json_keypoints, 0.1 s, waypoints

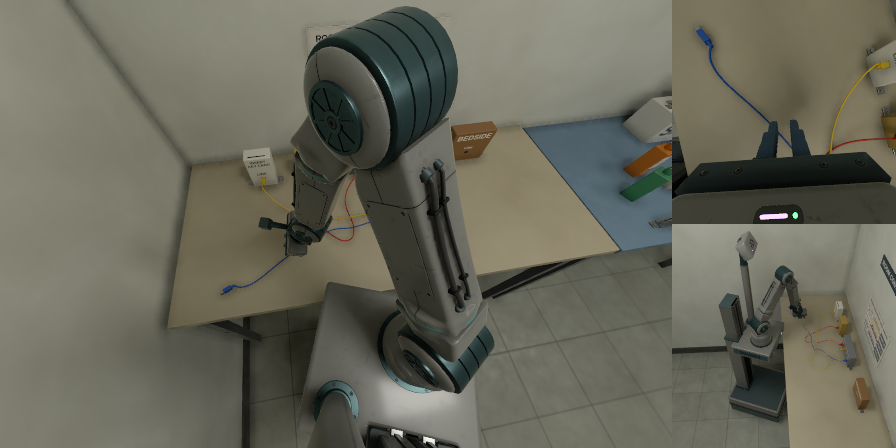R 279 362 910, 17 44 -88, 95 19 27, 17. Base. Head 11 60. Camera -11 163 1566, 49 9 -87, 19 -98 0
{"arm": {"points": [259.5, 309.5, 1016.4, 262.0, 359.0, 905.5, 296.7, 365.8, 915.4]}, "base": [0.0, 0.0, 0.000], "head": [0.192, 1.047]}

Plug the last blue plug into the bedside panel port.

{"arm": {"points": [231.7, 330.1, 1012.8, 232.2, 380.9, 902.6, 265.6, 391.4, 913.7]}, "head": [0.184, 1.039]}
